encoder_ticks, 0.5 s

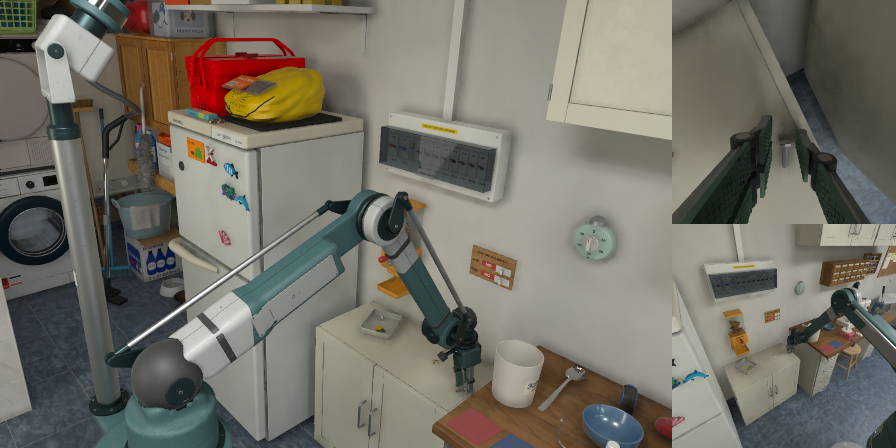R joints 4 68 144 1 76 24, 1069 -64 655, 24 0 -97, -45 -89 -11, 30. Torso joints 226. Camera -298 -848 1845, 63 69 -37, 75 -67 3
2090,2824,3692,2055,2915,2318,30,226

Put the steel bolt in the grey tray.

2091,2832,3692,2057,2921,2318,12,226
